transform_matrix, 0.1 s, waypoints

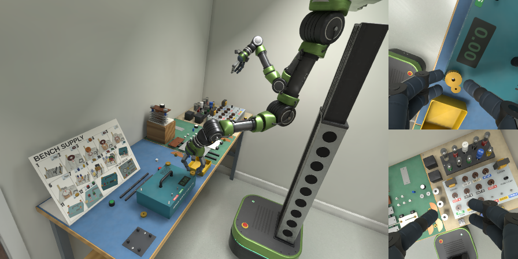R 534 -266 1243, 37 -4 -93, -26 -96 -6, 42, tips 0 -30 145, 12 29 147, -12 29 146. L 436 539 915, -1 -1 -100, 96 28 -1, 27, tips 0 23 145, 12 -21 146, -12 -21 146. Base. Camera 111 1299 1556, 36 -81 -46, -89 -45 9
right matrix: 0.893 -0.256 0.371 0.534 -0.261 -0.965 -0.039 -0.266 0.368 -0.061 -0.928 1.243; gripper: 0.042; thumb: 0.000 -0.030 0.145; index: 0.012 0.029 0.147; middle: -0.012 0.029 0.146
left matrix: -0.282 0.959 -0.010 0.436 0.960 0.282 -0.007 0.539 -0.004 -0.011 -1.000 0.915; gripper: 0.027; thumb: 0.000 0.023 0.145; index: 0.012 -0.021 0.146; middle: -0.012 -0.021 0.146
base: 0.000 0.000 0.000

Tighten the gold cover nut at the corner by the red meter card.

right matrix: 0.893 -0.256 0.370 0.534 -0.261 -0.965 -0.039 -0.265 0.367 -0.062 -0.928 1.243; gripper: 0.041
left matrix: -0.458 0.889 0.003 0.437 0.889 0.458 0.001 0.539 -0.001 0.004 -1.000 0.903; gripper: 0.026
